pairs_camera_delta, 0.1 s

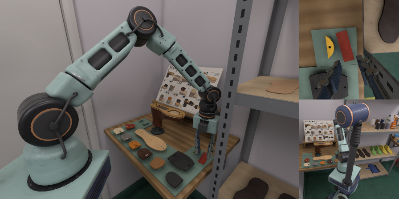R 248 240 619, 5 95 32, 77 17 -61, 38. Base. Camera 1284, -4 -95 -32

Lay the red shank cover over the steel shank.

position x=+1 y=+8 z=+7 rotation rx=+0.0 ry=+0.1 rz=+0.0
